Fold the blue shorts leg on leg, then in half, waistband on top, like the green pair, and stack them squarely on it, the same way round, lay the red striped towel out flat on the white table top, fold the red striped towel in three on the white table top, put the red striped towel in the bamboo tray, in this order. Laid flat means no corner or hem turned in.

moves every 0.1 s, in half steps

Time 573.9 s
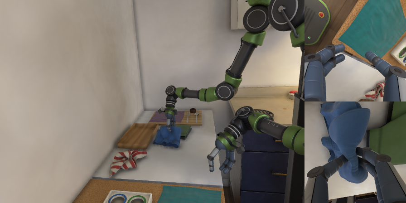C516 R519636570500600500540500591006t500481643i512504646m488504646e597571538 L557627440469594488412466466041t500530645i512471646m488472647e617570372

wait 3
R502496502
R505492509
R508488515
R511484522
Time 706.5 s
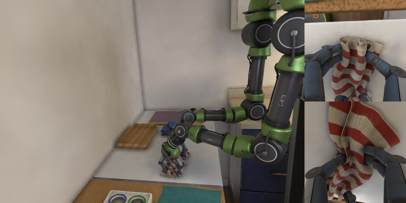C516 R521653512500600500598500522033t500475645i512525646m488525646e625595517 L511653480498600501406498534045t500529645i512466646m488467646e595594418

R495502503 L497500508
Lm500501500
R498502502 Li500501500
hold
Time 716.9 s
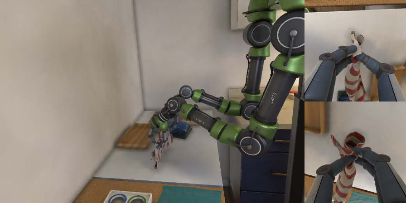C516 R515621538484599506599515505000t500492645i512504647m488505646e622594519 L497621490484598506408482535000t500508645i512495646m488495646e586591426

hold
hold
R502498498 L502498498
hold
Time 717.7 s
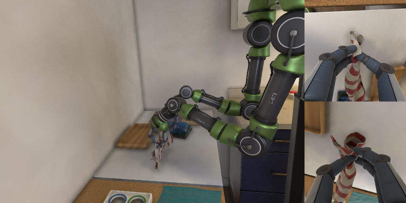C516 R515621539484598506599516505000t500492645i512504647m488505646e622594519 L497621490483598507408482535000t500508645i512495646m488495646e586591426

R495504507503502507500 L492504499503500507500
R493504507503502507500 L490504498503500509500
R493504507503502507500 L490506498503500509500
R495504507503502507500 L492506499
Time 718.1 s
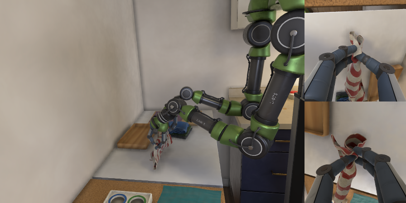C516 R513622540481598508598519504000t500492645i512504647m488505646e623594518 L495622489480598508409478535000t500508645i512495646m488495646e586591425

R497504508503502507500 L494504499503500507500
hold
hold
R500500500500500502500
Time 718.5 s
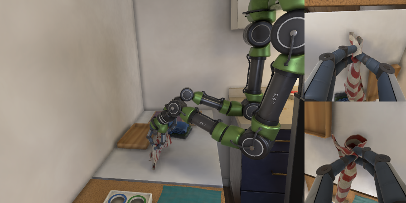C516 R513623541478597509598522503000t500492645i512504647m488505646e624594518 L494622490477597509409476534000t500508645i512495646m488495646e587592424

L500498498500500500500
hold
R502498498
hold
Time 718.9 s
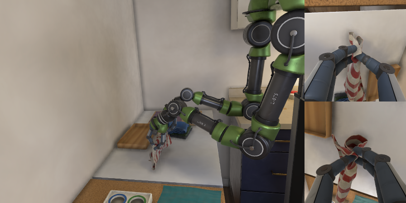C516 R512623541478597509597522504000t500492645i512504647m488505646e624594518 L494622489477597509409476534000t500508645i512495646m488495646e587592424

hold
hold
R502496498
hold
hold
R502498498
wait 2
R502502498 L502504498500500502500
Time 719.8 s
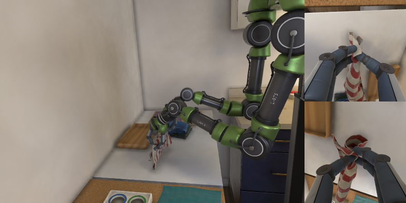C516 R513623541478597509597522504000t500492645i512504647m488505646e624594518 L494622489478597509409476534000t500508645i512495646m488495646e587592424

R502508498 L504508499501500504500
R505516497 L504516499503500507500
R507522497502500502500 L507520497503500509500
R509526495501500504500 L509528495505500509500
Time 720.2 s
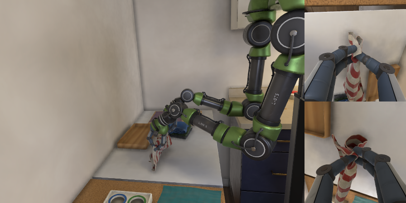C516 R513625541478597509597522504000t500492645i512504647m488505646e625595518 L494624489475596510410473534000t500508645i512495646m488495646e589592423

R511530496 L513532494504500511500
R515534492503500507500 L517536493504500511500
R522536491503500507500 L522536491504500511500
R526538490503500509500 L526536490503500509500
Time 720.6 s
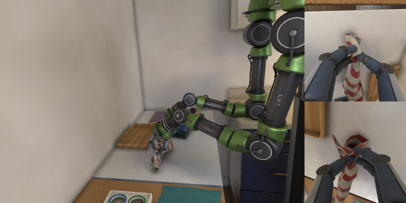C516 R515630540475596510597525504000t500492645i512504647m488505646e629595517 L496630489470595511411468533000t500508645i512495646m488495646e593593420

R530536489503500509500 L530536489503500509500
R532536487503500509500 L532536489503500507500
R532534487503500507500 L532536487503500507500
R532532487503500507500 L532532487503500507500
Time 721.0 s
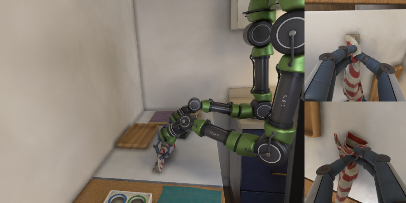C516 R519635538471595511596529504000t500492645i512504647m488505646e637594516 L500635487466593513413464533000t500508645i512495646m488495646e598594416

R534532487 L535532485
R534532487503500507500 L534530487501500506500
R534530487 L537532486501500506500
R537530486503500507500 L537530486503500507500
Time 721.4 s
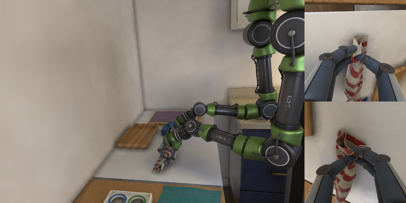C516 R524641536468594512595531505000t500492645i512504647m488505646e643593514 L505640485463592514414461532000t500508645i512495646m488495646e603594412

R537528486 L537530486
R537530486503500507500 L537528486503500507500
R537528486503500507500 L537528486503500507500
R539528486503500507500 L539528486503500507500
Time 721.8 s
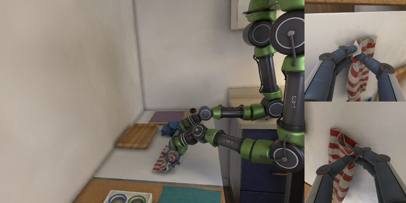C516 R529645535466593513594534505000t500492645i512504647m488505646e650592514 L510644484461591515415458532000t500508645i512495646m488495646e607594407

R541524484501500506500 L539526484503500507500
R539520484501500506500 L539520486
R539516486 L539516486
R534512487 L534512487
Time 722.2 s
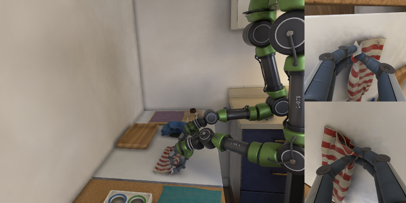C516 R535649532462592514593537505000t500492645i512504647m488505646e657590513 L516649481458589516416455531000t500508645i512495646m488495646e611594402

R530508489 L530508489
R524506490 L524506490
R519504493 L520504491
hold
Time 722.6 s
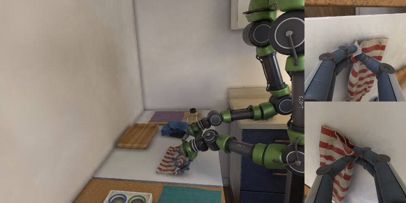C516 R539650531462591514593537505000t500492645i512504647m488505646e661588513 L520650479458589516416455531000t500508645i512495646m488495646e613594400

R507500497
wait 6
R500500500
hold
hold
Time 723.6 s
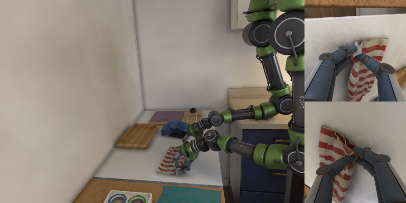C516 R540650530462591514593537505000t500492645i512504647m488505646e661588514 L521650479458589516416455531000t500508645i512495646m488495646e613594399

hold
R504500501t500528482m500477487 Lt500472482i500523487m500523487
Rt500519488i500485491m500486492 L504498499t500481489i500514492m500514492
R506498501t500499497i500504497m500505498 L506498499t500500497i500496498m500496498
R506494499t500485500i500518499m500518500 L507496497t500514501i500484500m500483500
R508494499t500482502i500520501m500520501 L507496497t500517502i500482501m500481501
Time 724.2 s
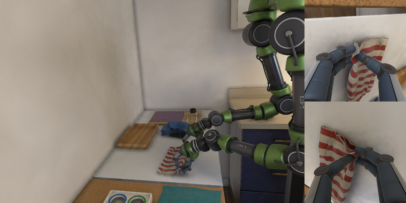C516 R540650531462591514593537505003t500489643i512509645m488510645e661588513 L522650479458589516416455531003t500511643i512490645m488491645e613594399

R508496499t500483502i500517501 L507498497t500516502i500484501m500484501
R508498499t500493501i500508501m500507501 L507498497t500506501i500493501m500493501
Ri500502500 L507498497t500501500i500498500m500499500
R506500501t500501500 L507498497
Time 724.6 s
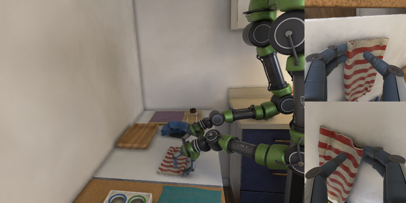C516 R541650530462591514593537505033t500474645i512525647m488524647e663588513 L522650479458589516416455531032t500525646i512476647m488476647e614593398

R506500501 L506500499
R508500499m500499500 L506500499
R508498499 L506500499
L507498497
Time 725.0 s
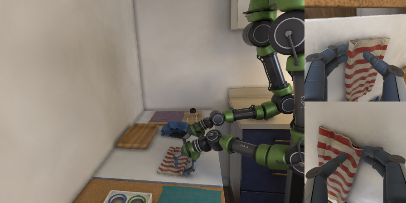C516 R542650531462591514593538505033t500475645i512525647m488524647e663587513 L523650478458589516416455531031t500524645i512477647m488477647e614593397

R508498499 L507498497
R512500500500500498500 L511498496
R518498499498500498500 L517498493
R525496498499500494500 L524494490
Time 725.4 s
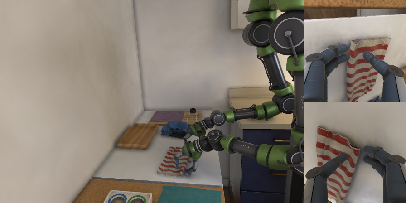C516 R543650531462592514593537505032t500475645i512525647m488524647e664587513 L524650478458589516416455531031t500524645i512477647m488477647e615593396

R527492496497500491500 L528492488499500496500
R525486496496500489500 L524484490495500491500
R521480497494500485500 L519478493494500485500
R516476499493500483500 L511474496493500481500
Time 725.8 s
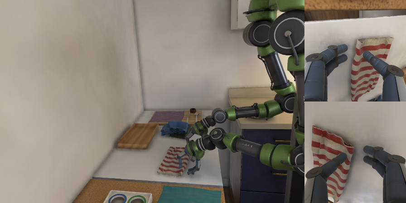C516 R547649530467593513594533505032t500475645i512525647m488524647e666586512 L528648477460590515415457532031t500524645i512477647m488477647e616593394

R510472500493500483500 L506472499493500481500
R504470501493500483500 L500470500493500479500
R498470500495500483500 L498468502491500478500
R492468501495500483500 L493468503491500478500
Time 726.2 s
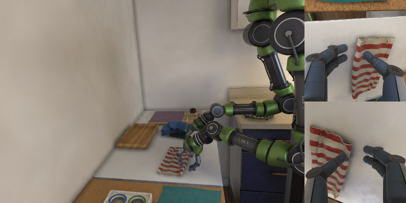C516 R549644530476597509597523504032t500475645i512525647m488524647e664587511 L529644476471595511411469533031t500524645i512477647m488477647e615593397

R490468500495500481500 L491468505491502480500
R486466502493500483500 L487468506493502481500
R483468503493500483500 L485470506493500481500
R483472503494500487500 L485474506494500485500
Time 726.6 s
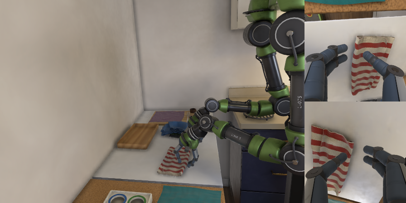C516 R547639530486599506599514503032t500475645i512524647m488524647e657589512 L527639477482598507408480535031t500524645i512477647m488477647e611594402

R488478502496500489500 L489478504496500487500
R492486501 L493486503
hold
hold
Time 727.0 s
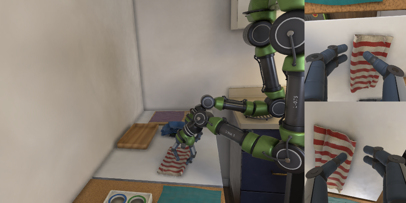C516 R545637531490599504599510503032t500475645i512524647m488524647e653591513 L526636478487599505407486535031t500524645i512477647m488477647e608594406

hold
hold
R498500500 L496502499500500502500
R490504500499500504500 L489504502
R482508501499500506500 L479510505501500504500
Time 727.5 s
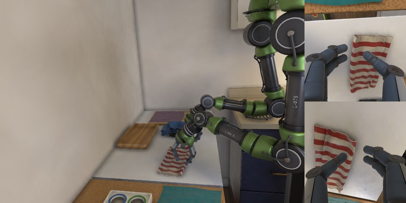C516 R545637531490599504599510503032t500475645i512524647m488524647e652591513 L525637478487599505407486535031t500524645i512477647m488477647e608594406

R471512501498500510500 L472514508503500507500
R465516504496500512500 L464518508505500509500
R461518506496500513500 L460520510504500511500
R459520505495500515500 L458522511504500511500
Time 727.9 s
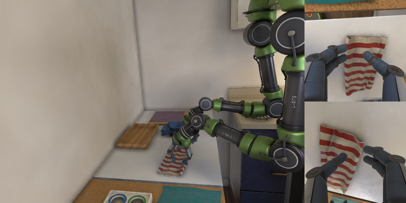C516 R539639531485599502599515503032t500475645i512524647m488524647e650592513 L520639479483598507408482535031t500524645i512477647m488477647e606595408

R459522505495500515500 L457524513504500513500
R458524507497500516500 L459524514504500513500
R460524508498500514500 L459524514504500511500
R460526508498500512500 L461528514504500511500
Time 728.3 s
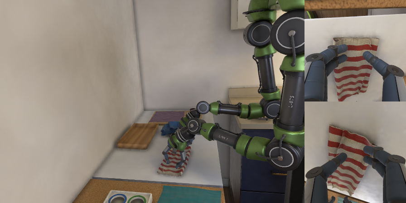C516 R532643532477597500597523502032t500475645i512524647m488524647e646592513 L513643481477597509409476534031t500524645i512477647m488477647e604595410

R462528508498500512500 L459530514
R460528510500500510500 L461530514503500509500
R462526510500500510500 L461526514503500509500
R462524512501500508500 L461522514
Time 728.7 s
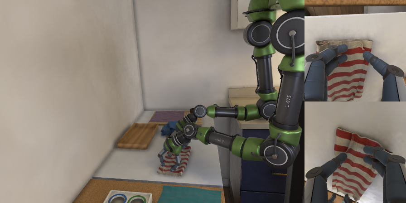C516 R526647534472596499596528502032t500475645i512524647m488524647e642593514 L507648484473596510410471534031t500524645i512477647m488477647e601594413

R466518513 L461516514
R470512511 L468510511502500502500
R476508508 L474504510
R481504507 L481502507
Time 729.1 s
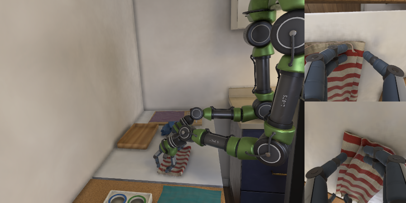C516 R521650536470595499595530502032t500475645i512524647m488524647e638594515 L501650486471595511411470533031t500524645i512477647m488477647e597594416

R487504504 L483502505
R489504504 L487502504
R493504503 L491504503
R496506501 L496506501
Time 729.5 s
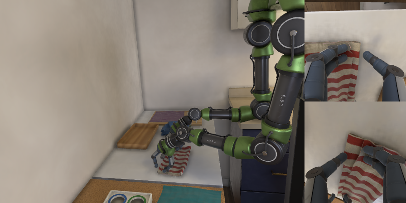C516 R519651536470595500595530502032t500475645i512524647m488524647e635594515 L498651487471595511411469533031t500524645i512477647m488477647e595594418

hold
hold
hold
R502498498 L500498500
R500496498 L500494500
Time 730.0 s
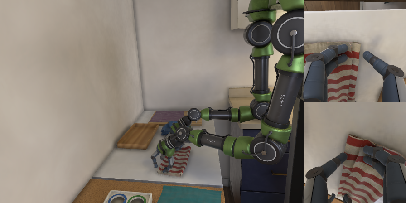C516 R518651537470595500595530502032t500475645i512524646m488524647e635594515 L498651487471595511411469533031t500524645i512477646m488477646e594594418

R500492498 L500492500
R498492500 L498490500i500500501
R496492501 L494492501
R491494503 L489496502
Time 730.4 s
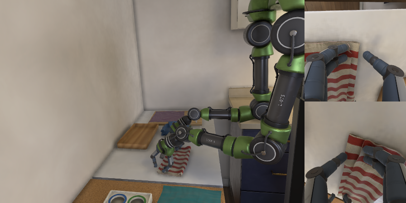C516 R518651537470595499595530502032t500475645i512524646m488524647e635594515 L498650487471595511411469533031t500524645i512477647m488477646e594594419

R489498504 L487498504
R489500504 L487502506i500500499
R491504503 L489504504
R496504501
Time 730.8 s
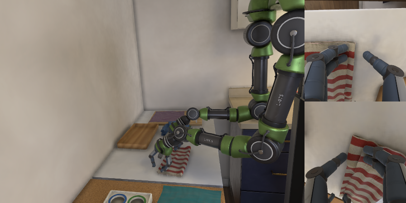C516 R516651537470595500595530502032t500475645i512524646m488524647e633594516 L495651488471595511411469533030t500524645i512477646m488477646e592593420

R498506500 L498506500
R500504500
hold
hold
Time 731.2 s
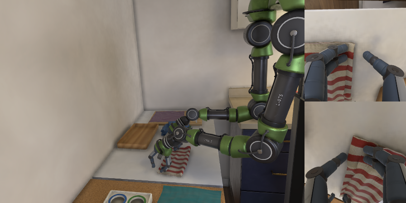C516 R516651537470595500595530502032t500475645i512524646m488524647e633594516 L495651488471595511411469533031t500524645i512477646m488477646e592593420

R502498500 L502496500i500500501
R502492498 L502492500
R502484498 L502484500
R502474498 L502474498
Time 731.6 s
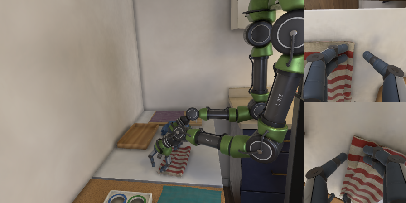C516 R516650538470595500595530502032t500475645i512524646m488524647e633594516 L495650488471595511411469533031t500524645i512477647m488477646e592593420

R504464499 L505464497
R507456497 L509458495
R513460496500500498500 L515460492498500498500
R521466493501500492500 L526468492497500493500
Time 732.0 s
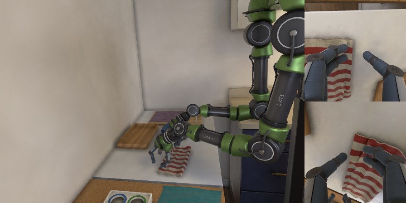C516 R517644537470595500595530502032t500475645i512524646m488524647e634594516 L496644487472595511411470534031t500524645i512477647m488477646e593593419

R536472490500500486500 L539474486496500487500
R547474487501500482500 L552474482495500483500
R557474485500500478500 L560474479493500481500
R562478482500500476500 L566476478491500478500
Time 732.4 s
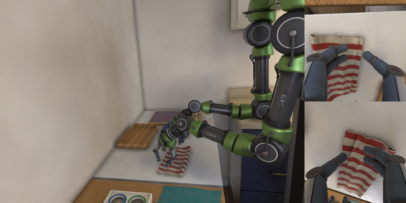C516 R524641535479598500598521502032t500475645i512524646m488524647e636594515 L504641485480598508409478534031t500524645i512477647m488477646e596594417

R564482482500500476500 L569482477491500478500
R564486482502500476500 L569486477491500478500
R566490482500500476500 L569490477491500478500
R564494482500500478500 L569492477491500478500
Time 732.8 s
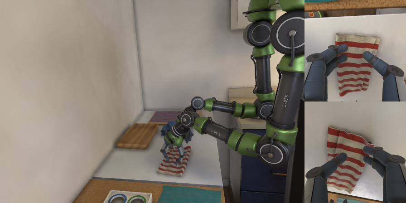C516 R534639533492600500600508502032t500475645i512524646m488524647e640594515 L515639481491600503407491535031t500524645i512477647m488477646e599594415

R555494485501500482500 L560494479493500481500
R545496487500500486500 L547496483495500483500
R530498491502500490500 L530498489
L517500495
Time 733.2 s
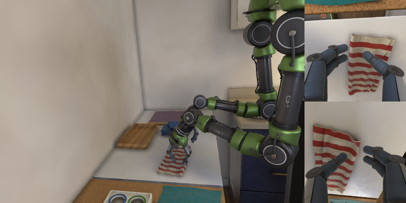C516 R540638531499600500600501502032t500475645i512524646m488524647e643593514 L521638479499600501406499535031t500524645i512477647m488477646e600594413

hold
hold
hold
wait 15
R502504500 L500504498
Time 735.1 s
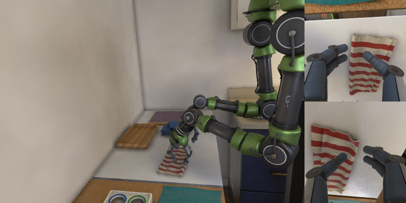C516 R541638531500600501600500502032t500475645i512524646m488524647e643593514 L522638479500600500406500535031t500524645i512477647m488477646e601594413

R500510500500502500500 L500512498
R500522500500504500500 L499522496
R500530502 L499530496
R500536502500506500500 L499534496
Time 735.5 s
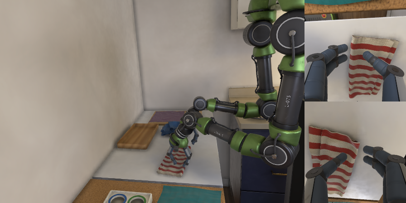C516 R541641531500600500600500501032t500475645i512524646m488524647e643593514 L522641479500600500406500535031t500524645i512477647m488477646e601594413

R500538502500506500500 L498538498
R500538500500506500500 L500538498
R500538500 L500540498
R502538498 L500538498
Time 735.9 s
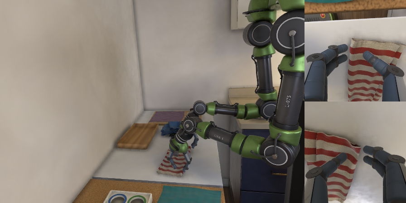C516 R541648531501600500600499498032t500475645i512524646m488524647e643593514 L522648478500600500406500535031t500524645i512477647m488477646e601594413

R502538498 L502538498
R502532498 L502532498
R502526498 L502526498
hold
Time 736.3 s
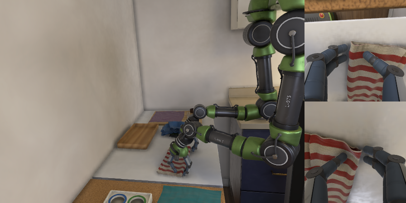C516 R541653531501600500600499498032t500475645i512524646m488524647e643593515 L522653478500600500406500535031t500524645i512477647m488477646e601594413

hold
hold
hold
R500504500t500504500i500495500m500494499 L498502500t500495500i500506499m500505500
R496504499 L496502501
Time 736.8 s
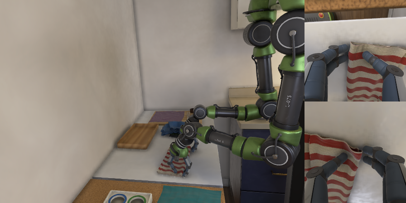C516 R540653531500600500600500498028t500477645i512522646m488521647e643593515 L521653478500600500406500535026t500522645i512479647m488479647e601594413

R494504499t500504500m500495500 L496502501i500506500m500505500
R494502499t500504500i500495500m500496500 L495502503t500496500i500505500m500505500
R496502499i500495500m500496500 L496502501t500496500i500505500m500505500
R496502499t500503501m500495500 L494500501t500496500i500505500m500505500
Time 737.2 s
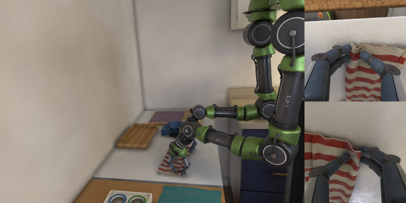C516 R539653531500600500600500498018t500481645i512516646m488516646e642593515 L520653479500600500406500535016t500517645i512485647m488484647e600594414

R494502499t500503501i500495500m500495500 L494502501t500496500i500505500m500505500
R494502499t500503501i500495500m500495500 L494502501t500496501i500506500m500505500
R494504499t500504500i500495500m500495500 L493502503t500496501i500506500m500506500
R494504499t500504500i500495500m500495500 L494502501t500496501i500506500m500506500
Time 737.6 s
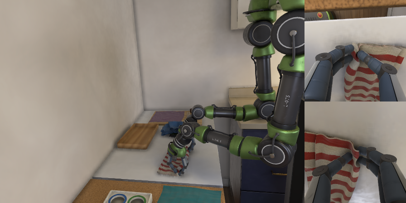C516 R538653531500600500600500498008t500486645i512511647m488511647e640594515 L519653479500600500406500535006t500513646i512490648m488489647e599594414

R494504499t500504500i500495500m500495500 L496502501t500495500i500507499m500506500
R494502499t500503501i500495500m500495500 L496502501t500494500i500508499m500507500
Rt500503501i500494500m500494500 Lt500499500i500509499m500507499
Rt500504500i500493499m500493499 Li500502499m500508499
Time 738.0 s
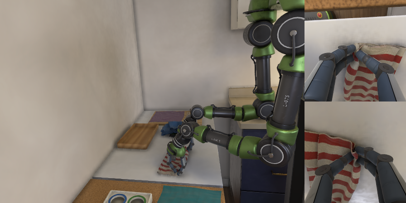C516 R537653531500600500600500498001t500490646i512508648m488508648e639594515 L518653480500600500406500535000t500511646i512493649m488493648e599594415

Rt500505500i500493499m500492499 Lt500487494i500512494m500512494
Rt500506498i500494497m500492497 L500504500t500475486i500520489m500520489
Rt500518491i500484492m500483491 Lt500467479i500527484m500526484
Rt500528483i500475486m500474485 Lt500468480
